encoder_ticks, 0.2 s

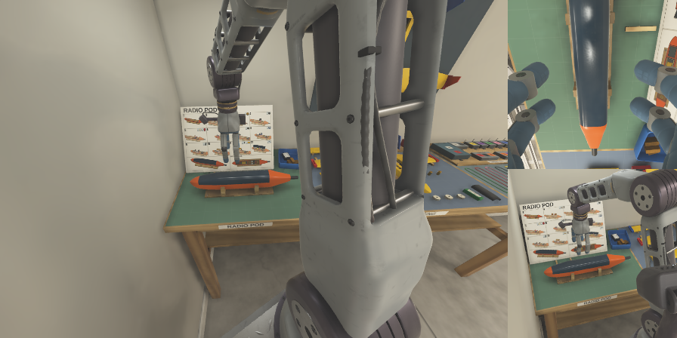R joints 6 15 106 0 58 21, 783 -49 1047, 0 -1 -100, 89 -45 1, 71, tips 19 -44 146, 18 43 146, -18 43 146, -18 -44 147. Torso joints 383. Base. Head -30 38. Camera 296 146 1368, 68 -40 -61, -51 -86 0
2111,2224,3255,2043,2711,2289,71,19,-44,146,18,43,146,-18,43,146,-18,-44,147,383,0,0,2048,1701,2475

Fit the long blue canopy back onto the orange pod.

done
